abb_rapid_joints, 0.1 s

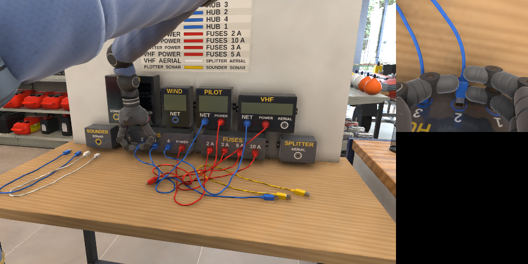R joints 109 15 -123 90 -63 11 68, 851 -32 40, 10 -3 -99, -10 99 -4, 7, tips 0 -16 158, 15 11 159, -15 16 160. Torso joints 652. Base. Camera -103 -538 413, 93 26 -28, 27 -96 0
MoveAbsJ [108.5,15.1,-122.6,90.4,-62.6,11.4,68.4], vmax, fine, tool0;
g_MoveTo 6.5;
Set_thumb [0.0,-15.6,158.1];
Set_index [15.2,11.1,158.7];
Set_middle [-15.2,15.7,159.8];
Set_torso [651.7];
Set_base [0.0,0.0,0.0];

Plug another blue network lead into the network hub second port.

MoveAbsJ [108.3,14.9,-122.6,89.5,-62.4,11.1,68.1], vmax, fine, tool0;
g_MoveTo 0.0;
Set_thumb [0.0,5.6,142.9];
Set_index [15.2,-5.5,148.3];
Set_middle [-15.2,-4.2,148.8];
Set_base [0.2,-0.1,0.0];
